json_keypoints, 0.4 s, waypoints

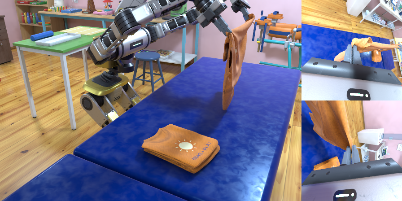R 605 -86 388, 71 4 -70, 70 5 71, 5. L 590 307 384, 62 -46 -63, -26 -89 38, 4. Base. Camera 924 -1173 615, -48 77 -43, 85 52 -1
{"right": {"points": [519.9, -91.5, 472.5, 596.6, -87.0, 379.5, 613.8, -85.9, 396.9]}, "left": {"points": [515.0, 361.7, 460.5, 586.7, 296.2, 389.0, 592.9, 317.3, 379.9]}, "base": [0.0, 0.0, 0.000]}

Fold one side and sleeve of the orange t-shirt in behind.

{"right": {"points": [496.9, -93.4, 439.6, 566.1, -89.2, 340.8, 585.9, -88.0, 358.3]}, "left": {"points": [502.6, 360.2, 422.9, 569.0, 293.6, 347.2, 575.1, 316.5, 336.8]}, "base": [0.3, 0.0, 0.000]}
